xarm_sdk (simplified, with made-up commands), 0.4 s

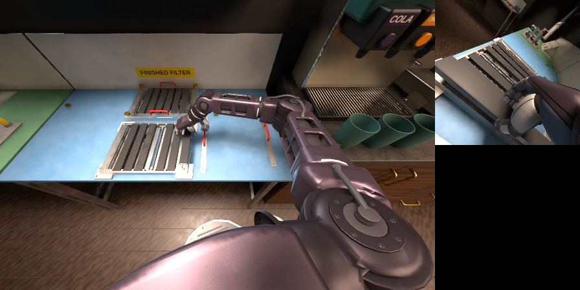R 524 -32 74, 0 1 -100, 34 94 1, 27, tips 13 19 104, 20 59 105, 5 59 105, -8 35 47, -19 35 42. Base. Head -20 56. Camera 119 -27 575, 53 -19 -83, -34 -94 0
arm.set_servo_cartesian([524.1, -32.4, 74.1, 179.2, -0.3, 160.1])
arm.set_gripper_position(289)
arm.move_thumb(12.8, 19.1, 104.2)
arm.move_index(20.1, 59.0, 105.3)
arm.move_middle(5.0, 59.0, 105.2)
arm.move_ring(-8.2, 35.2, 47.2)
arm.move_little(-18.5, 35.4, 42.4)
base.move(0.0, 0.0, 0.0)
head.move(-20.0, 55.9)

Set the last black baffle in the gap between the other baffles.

arm.set_servo_cartesian([554.4, 72.0, 74.9, 179.0, 0.0, 160.1])
arm.set_gripper_position(135)
arm.move_thumb(13.8, 32.9, 101.0)
arm.move_index(18.7, 51.6, 103.2)
arm.move_middle(4.5, 51.6, 103.0)
arm.move_ring(-8.3, 35.3, 47.2)
arm.move_little(-18.1, 35.0, 42.7)
base.move(0.0, 0.1, 0.0)
head.move(-19.9, 55.9)
